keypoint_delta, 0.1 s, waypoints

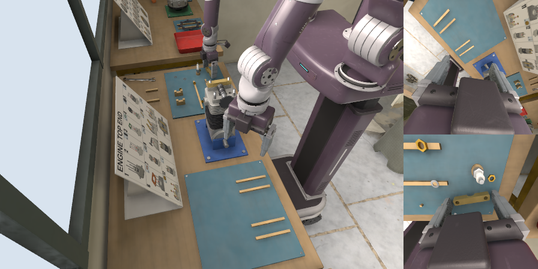R 25 765 1121, 0 100 0, -39 0 92, 94. L 103 505 420, 0 100 0, -83 0 56, 94. Base. Camera 787, -2 75 66, 100 2 0

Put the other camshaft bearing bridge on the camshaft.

R500507499502500502499500501 L500500500500500500500500500 B501501500
